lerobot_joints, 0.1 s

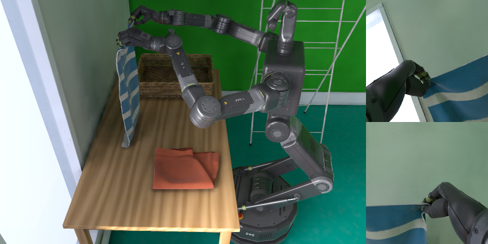R joints 103 17 -78 70 21 -37 101, 723 26 537, 67 60 -43, 68 -25 70, 0, tips 16 38 125, 22 50 126, 2 46 124, -13 47 122, -27 49 110. L joints 96 46 -64 98 17 -60 71, 666 247 537, 85 -3 -52, -52 -19 -83, 0, tips 15 -47 120, 20 -62 126, 4 -59 126, -12 -52 122, -28 -54 109. Torso joints 271. Base. Camera 99 1342 1080, 21 -75 -62, -96 -27 0
{"right_j1.pos": 103.3, "right_j2.pos": 17.0, "right_j3.pos": -77.5, "right_j4.pos": 69.8, "right_j5.pos": 21.2, "right_j6.pos": -36.6, "right_j7.pos": 100.9, "right_grip.pos": 0, "right_thumb_x.pos": 15.6, "right_thumb_y.pos": 38.1, "right_thumb_z.pos": 124.9, "right_index_x.pos": 21.7, "right_index_y.pos": 50.2, "right_index_z.pos": 125.7, "right_middle_x.pos": 2.5, "right_middle_y.pos": 46.5, "right_middle_z.pos": 124.3, "right_ring_x.pos": -12.7, "right_ring_y.pos": 47.1, "right_ring_z.pos": 121.9, "right_little_x.pos": -27.2, "right_little_y.pos": 49.1, "right_little_z.pos": 109.6, "left_j1.pos": 96.2, "left_j2.pos": 46.4, "left_j3.pos": -64.2, "left_j4.pos": 97.5, "left_j5.pos": 16.9, "left_j6.pos": -59.7, "left_j7.pos": 71.3, "left_grip.pos": 0, "left_thumb_x.pos": 14.7, "left_thumb_y.pos": -47.0, "left_thumb_z.pos": 120.3, "left_index_x.pos": 19.7, "left_index_y.pos": -61.9, "left_index_z.pos": 126.1, "left_middle_x.pos": 3.9, "left_middle_y.pos": -58.6, "left_middle_z.pos": 125.7, "left_ring_x.pos": -12.4, "left_ring_y.pos": -52.3, "left_ring_z.pos": 121.8, "left_little_x.pos": -28.0, "left_little_y.pos": -54.4, "left_little_z.pos": 109.5, "t1.pos": 271.2, "forward.pos": 0.0, "left.pos": 0.0, "turn_left.pos": 0.0}

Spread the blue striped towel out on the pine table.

{"right_j1.pos": 103.2, "right_j2.pos": 17.8, "right_j3.pos": -77.7, "right_j4.pos": 70.9, "right_j5.pos": 22.2, "right_j6.pos": -36.7, "right_j7.pos": 100.4, "right_grip.pos": 0, "right_thumb_x.pos": 19.2, "right_thumb_y.pos": 72.6, "right_thumb_z.pos": 107.5, "right_index_x.pos": 18.8, "right_index_y.pos": 29.2, "right_index_z.pos": 115.3, "right_middle_x.pos": 4.8, "right_middle_y.pos": 39.9, "right_middle_z.pos": 120.2, "right_ring_x.pos": -12.7, "right_ring_y.pos": 47.1, "right_ring_z.pos": 122.0, "right_little_x.pos": -27.3, "right_little_y.pos": 49.5, "right_little_z.pos": 109.5, "left_j1.pos": 95.9, "left_j2.pos": 46.9, "left_j3.pos": -64.1, "left_j4.pos": 98.5, "left_j5.pos": 17.4, "left_j6.pos": -60.4, "left_j7.pos": 71.4, "left_grip.pos": 0, "left_thumb_x.pos": 19.3, "left_thumb_y.pos": -67.1, "left_thumb_z.pos": 109.8, "left_index_x.pos": 20.0, "left_index_y.pos": -42.2, "left_index_z.pos": 118.6, "left_middle_x.pos": 4.6, "left_middle_y.pos": -48.6, "left_middle_z.pos": 120.8, "left_ring_x.pos": -12.5, "left_ring_y.pos": -52.3, "left_ring_z.pos": 121.8, "left_little_x.pos": -28.0, "left_little_y.pos": -54.3, "left_little_z.pos": 109.5, "t1.pos": 271.3, "forward.pos": 0.0, "left.pos": 0.0, "turn_left.pos": 0.0}
